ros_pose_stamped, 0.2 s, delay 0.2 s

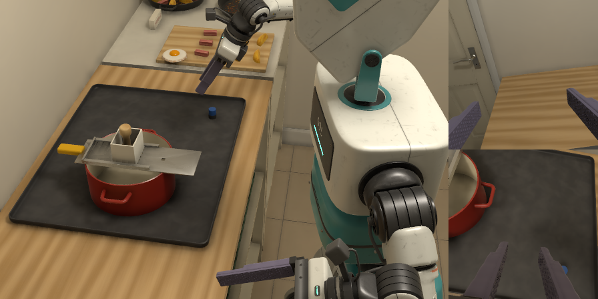R 374 -412 194, 49 -11 -87, -21 -98 0, 46. L 369 408 308, 93 -15 -33, -16 -99 -2, 128. Base. Camera 392 948 1054, -4 -78 -62, -100 6 0
right_pose: {position: {x: 0.3736, y: -0.4124, z: 0.1936}, orientation: {x: 0.960, y: -0.104, z: 0.257, w: 0.027}}
right_gripper: {position: 0.0461}
left_pose: {position: {x: 0.3688, y: 0.4079, z: 0.3081}, orientation: {x: 0.811, y: -0.072, z: 0.579, w: 0.040}}
left_gripper: {position: 0.1280}
base: {forward: 0.0000, left: 0.0000, turn_left: 0.000}

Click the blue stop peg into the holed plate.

right_pose: {position: {x: 0.3315, y: -0.4805, z: 0.1354}, orientation: {x: 0.961, y: -0.105, z: 0.256, w: 0.028}}
left_pose: {position: {x: 0.3687, y: 0.4079, z: 0.3081}, orientation: {x: 0.811, y: -0.072, z: 0.579, w: 0.039}}
base: {forward: -0.0001, left: 0.0000, turn_left: 0.000}
